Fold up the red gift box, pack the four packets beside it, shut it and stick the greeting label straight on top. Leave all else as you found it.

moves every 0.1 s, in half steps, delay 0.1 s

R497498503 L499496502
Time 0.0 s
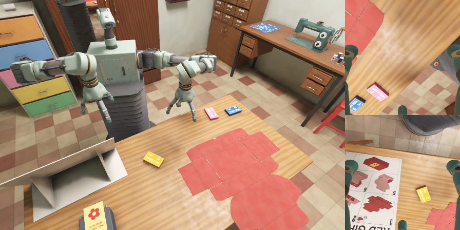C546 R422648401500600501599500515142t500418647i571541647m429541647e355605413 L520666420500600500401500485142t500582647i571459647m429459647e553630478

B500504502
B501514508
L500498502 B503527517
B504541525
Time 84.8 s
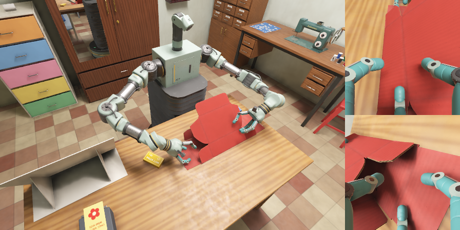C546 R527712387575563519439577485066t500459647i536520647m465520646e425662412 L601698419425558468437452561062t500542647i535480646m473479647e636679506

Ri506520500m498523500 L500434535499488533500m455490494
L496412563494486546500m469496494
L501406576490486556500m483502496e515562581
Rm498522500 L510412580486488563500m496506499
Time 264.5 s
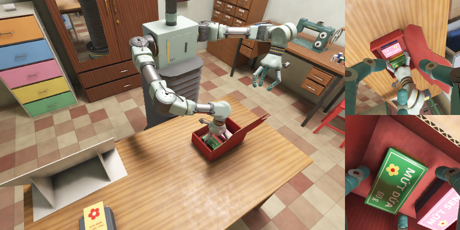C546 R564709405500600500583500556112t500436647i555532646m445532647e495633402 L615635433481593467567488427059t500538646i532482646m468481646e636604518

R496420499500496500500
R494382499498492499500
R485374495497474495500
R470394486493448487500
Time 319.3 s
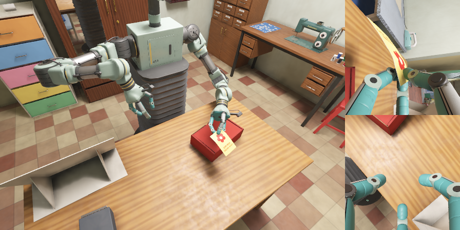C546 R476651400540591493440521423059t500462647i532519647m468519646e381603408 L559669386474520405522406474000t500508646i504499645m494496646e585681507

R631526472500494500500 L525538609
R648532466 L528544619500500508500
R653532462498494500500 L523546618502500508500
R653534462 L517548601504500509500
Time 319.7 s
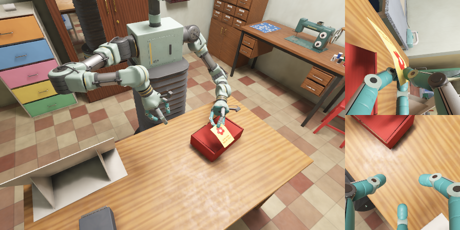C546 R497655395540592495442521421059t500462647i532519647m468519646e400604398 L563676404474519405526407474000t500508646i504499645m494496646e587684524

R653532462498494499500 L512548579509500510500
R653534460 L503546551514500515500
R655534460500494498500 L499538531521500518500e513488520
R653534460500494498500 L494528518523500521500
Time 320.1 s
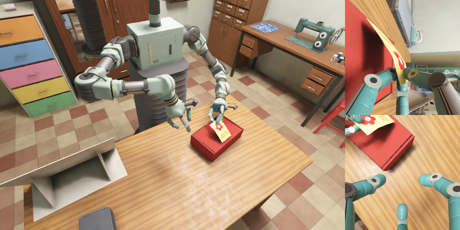C546 R522661389540592496445520419059t500462647i532519647m468519646e425606391 L564685416473522406532411469000t500508646i504499645m494496646e589683540

R650536467498494499500 L493518512528500522500
R641540482 L490510511526502523500
R631544500498498499500 L492506508525502521500
R616550520 L493504506525502521500
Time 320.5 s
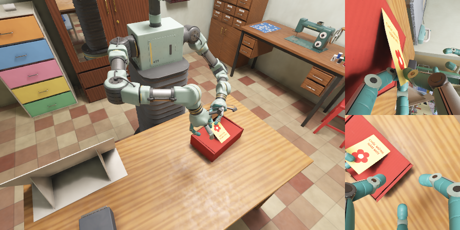C546 R547668384540592497447520417059t500462647i532519647m468519646e451610392 L564689418469532411543421457000t500508646i504499645m494496646e590681540

R603552536 L495504503525500519500
R592554544 L496502501523500519500
R585552548 L496502501520500516500
R574548544 L498500500515500511500
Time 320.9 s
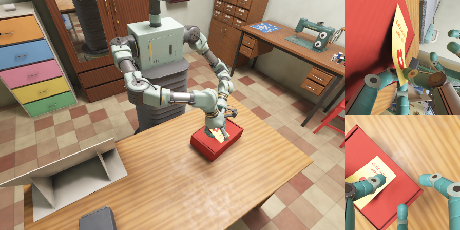C546 R565677390540592498448520417059t500462647i532519647m468519646e470616398 L563690419464540416552433447000t500508646i504499645m494496646e592680538

R560540537
R536524524
R517510512
L496496501500500500500
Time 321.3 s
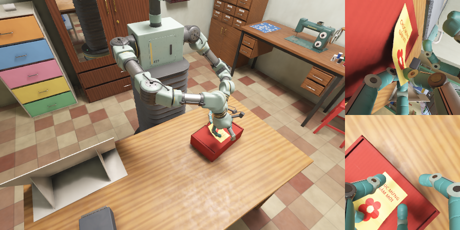C546 R575684396540592497448520417059t500462647i532519647m468519646e481621404 L563690419463543418554438443000t500508646i504499645m494496646e594679536

R497498503
hold
hold
hold
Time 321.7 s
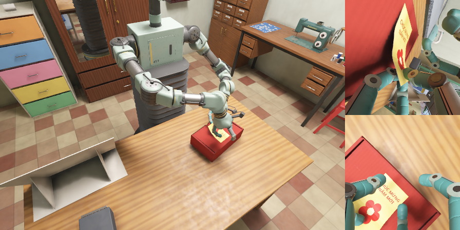C546 R575684396540591497448520417059t500462647i532519647m468519646e482622404 L563690419463543418554438443000t500508646i504499645m494496646e594679536

hold
R496496501
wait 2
R512504516 L501498506500498500500
R525512529 L506498509500496500500
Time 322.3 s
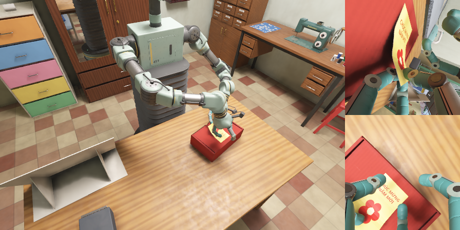C546 R575684396540591497448520417059t500462647i532519647m468519646e481622404 L563690419463543418554438443000t500508646i504499645m494496646e594679536

R538522540 L509498510
R538526540
R530528530
R517530519
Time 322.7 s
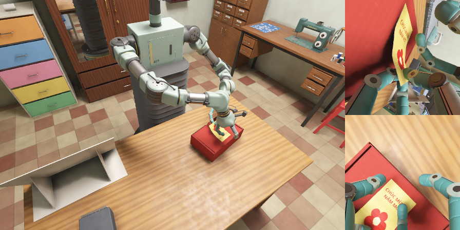C546 R581688402540592497448520417059t500462647i532519647m468519646e487624408 L565691420464543417555438444000t500508646i504499645m494496646e594678538

R504528507
R499524504
R496514501
L496496501
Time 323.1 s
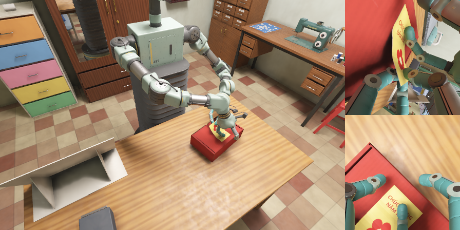C546 R583693403540591497448520417059t500462647i532519647m468518646e490627410 L565691420464543417555438444000t500508646i504499645m494496646e594678538

hold
hold
Rm498502502 L498496500t500481489i477512482m523513482
Rm497502502 Lt500493497i492505495m508505495
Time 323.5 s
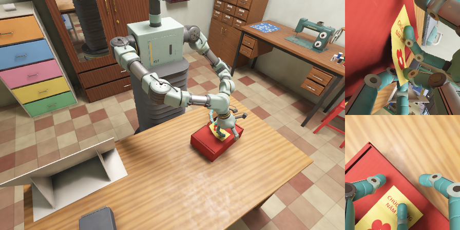C546 R583693403540592497448520417058t500462647i532519647m469518645e490627411 L564690420464543417555438444000t500508646i504499645m494496646e594678538

L498494500t500501500i501500500m499500500
Rm497503502 Lt500502500i502499500m498499500
Rm496503502 L498494499t500503499i503498499m498499499
Lt500503499i504498500m498499499
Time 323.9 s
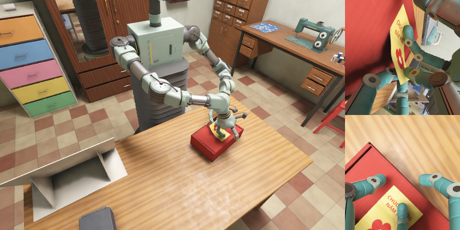C546 R583693403540592497448520417058t500462647i532519647m469518646e490627411 L564690420464543417555438444002t500511647i505498646m492495646e594678538

L498496500t500509500i512493501m493496500
Rm495504502 L497496505t500506501i513492501m493496501
L491494512i513493501
Rm494504502 L485494524t500501500i510495500
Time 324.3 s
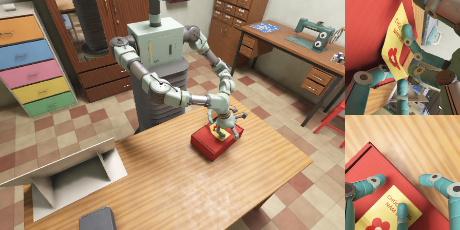C546 R583693403540592497448520417058t500462647i532519647m469517646e490627411 L564690420464543417555438444019t500518647i515490646m486492646e594678537

Rm494505502 L479492536i507498500m498499500
L476490547
Rm493505502 L475484561i498502500
R496504501 L481478576i495503500
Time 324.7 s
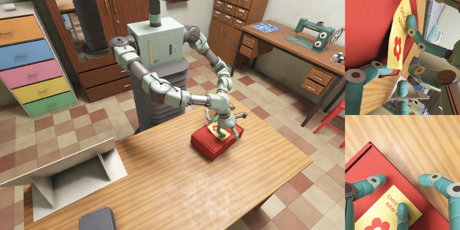C546 R583693403540592497448520417058t500462647i532519647m469518647e490627411 L561689426464543417555438444027t500519646i523487646m484490646e593679541

Rm493505501 L514468589i494503500
Rm492505501 L549462595
Rm492506501 L576458599
L584458596e554370609
